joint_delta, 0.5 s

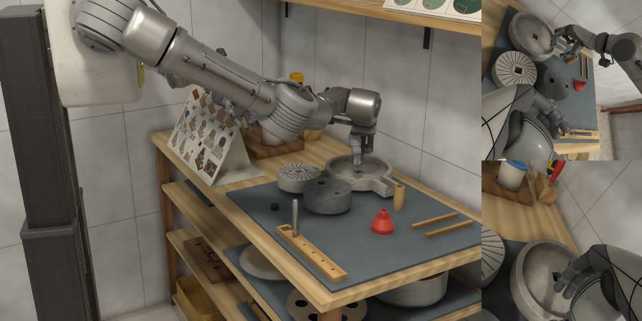R joints 58 10 -64 60 64 -45 -13, 703 104 904, 0 0 -100, 42 91 0, 37, tips 14 24 134, 26 77 136, 7 77 135, -11 44 71. L joints 0 66 -50 144 24 -30 131, 376 118 1061, -7 -97 -23, -78 -9 62, 36, tips 14 -23 134, 26 -76 135, 6 -76 135, -11 -43 71. Torso joints 888. Base. Camera 149 -1299 1520, 14 92 -37, 99 -17 -3

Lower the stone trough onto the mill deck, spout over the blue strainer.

R498483497464511516476499t500500500i500500500m500500500r500500499 L971657079503391487721501t500500500i501498500m500499500r500500500 T499 B500500500
